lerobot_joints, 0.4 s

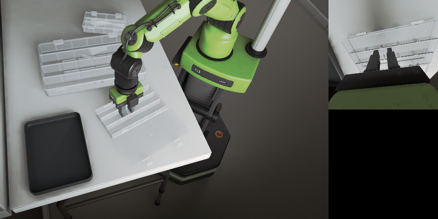R joints 9 48 -26 94 -24 39 -73, 437 -160 28, 0 0 -100, -89 47 0, 24. Torso joints 219. Camera 893 104 802, -55 -16 -82, -43 89 12
{"j1.pos": 8.5, "j2.pos": 47.8, "j3.pos": -25.6, "j4.pos": 93.7, "j5.pos": -24.5, "j6.pos": 38.8, "j7.pos": -72.7, "grip.pos": 25, "t1.pos": 219.0}

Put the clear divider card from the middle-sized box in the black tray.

{"j1.pos": 8.6, "j2.pos": 47.8, "j3.pos": -25.6, "j4.pos": 93.6, "j5.pos": -24.5, "j6.pos": 38.9, "j7.pos": -72.7, "grip.pos": 2, "t1.pos": 219.0}
